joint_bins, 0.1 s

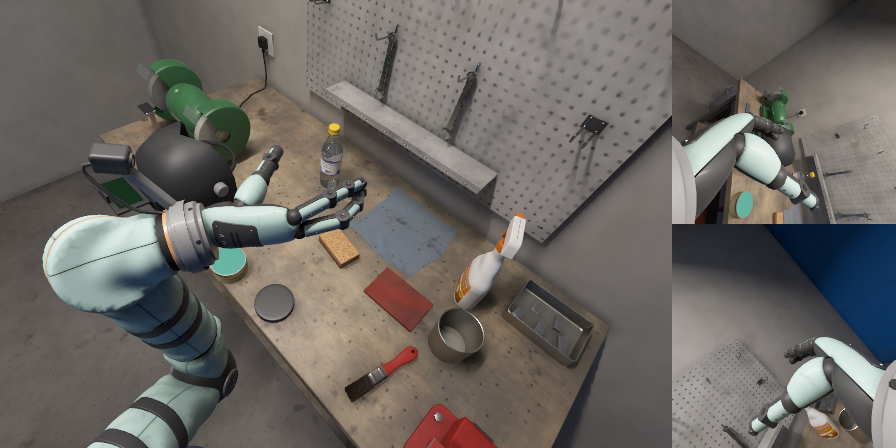R joints 46 21 19 134 -16 -112 126, 387 -472 535, 85 -52 4, -52 -85 7, 81, tips 13 -10 103, 18 89 104, 3 90 105. L joints 80 50 -66 138 41 -97 -128, 437 -6 420, 54 -83 15, -79 -43 43, 81, tips 13 10 103, 18 -89 104, 3 -89 105. Torso joints 374. Camera 143 -478 765, 61 -5 -79, 1 -100 8

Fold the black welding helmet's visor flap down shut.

125 128 124 131 134 129 119 255 128 128 128 128 128 128 128 128 128 128 128 128 128 128 128 128 255 128 128 128 128 128 128 128 128 128 128
